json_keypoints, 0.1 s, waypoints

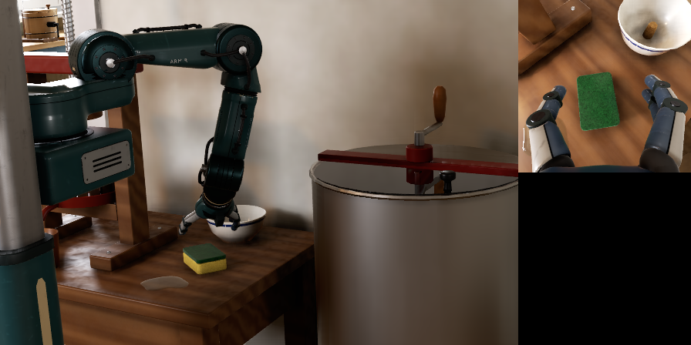R 481 -10 85, 50 54 -68, 75 -67 2, 95, tips 0 -55 122, 10 54 123, -10 54 123. Camera -934 -996 626, 83 50 -24, 51 -86 -5
{"arm": {"points": [421.7, -74.4, 166.4, 438.6, 28.7, 84.0, 524.3, -47.8, 86.0], "thumb": [0.0, -55.5, 122.3], "index": [9.7, 54.0, 123.3], "middle": [-9.7, 53.7, 123.1]}}

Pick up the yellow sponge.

{"arm": {"points": [398.9, -80.2, 158.2, 415.4, 23.3, 76.3, 501.0, -52.6, 77.6], "thumb": [0.0, -55.5, 121.7], "index": [9.7, 54.3, 123.2], "middle": [-9.7, 53.9, 122.7]}}
